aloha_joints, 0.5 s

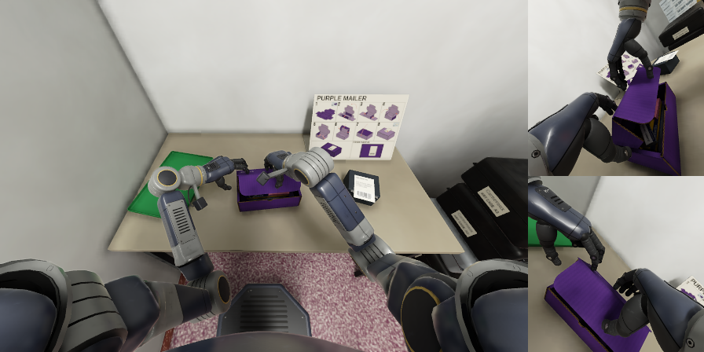R joints 21 34 -53 113 17 -88 23, 478 -31 983, 11 9 -99, 92 37 14, 61, tips 15 9 124, 21 85 126, 4 85 125, -12 86 122, -28 87 109. L joints -40 20 58 108 41 -91 -60, 485 96 960, 29 -35 -89, -57 69 -45, 71, tips 15 -4 124, 23 -90 126, 6 -90 125, -10 -40 66, -21 -39 59. Torso joints 605. Base. Head 0 52. Camera 107 0 1459, 61 0 -79, 0 -100 0
[-0.701, 0.352, 1.020, 1.881, 0.722, -1.580, -1.047, 0.74, 0.015, -0.004, 0.124, 0.023, -0.090, 0.126, 0.006, -0.090, 0.125, -0.010, -0.040, 0.066, -0.021, -0.039, 0.059, 0.372, 0.593, -0.922, 1.971, 0.296, -1.528, 0.399, 0.64, 0.015, 0.009, 0.124, 0.021, 0.085, 0.126, 0.004, 0.085, 0.125, -0.012, 0.086, 0.122, -0.028, 0.087, 0.109, 0.605, 0.000, 0.000, 0.000, -0.001, 0.907]

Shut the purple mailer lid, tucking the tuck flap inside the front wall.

[-0.465, 0.737, 0.732, 1.494, 0.287, -1.755, -1.143, 0.90, 0.015, 0.004, 0.124, 0.023, -0.098, 0.125, 0.006, -0.097, 0.125, -0.010, -0.040, 0.066, -0.021, -0.039, 0.059, 0.258, 0.643, -0.928, 1.913, 0.207, -1.605, 0.550, 0.62, 0.015, 0.010, 0.124, 0.021, 0.084, 0.125, 0.004, 0.084, 0.125, -0.012, 0.085, 0.122, -0.028, 0.087, 0.109, 0.604, 0.000, 0.000, 0.000, 0.001, 0.907]
